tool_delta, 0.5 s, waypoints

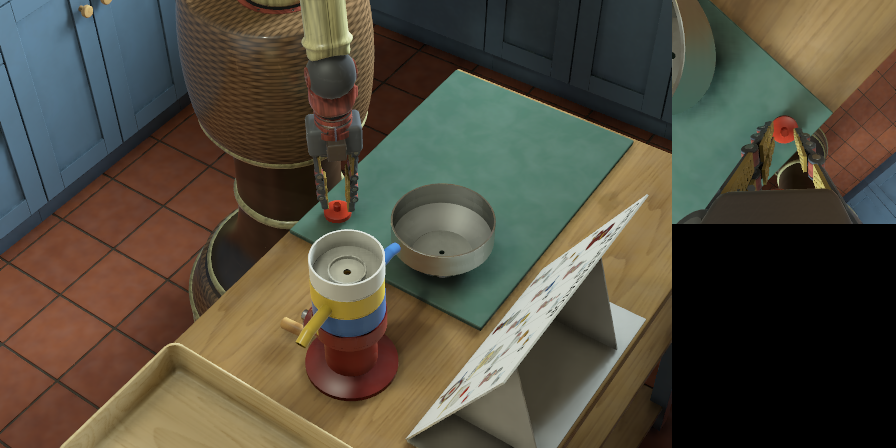R -55 1389 1435, 0 100 1, -99 0 -11, 32. Camera 1444, -3 71 70, 100 4 0

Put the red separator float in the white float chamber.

R501500508500500500477
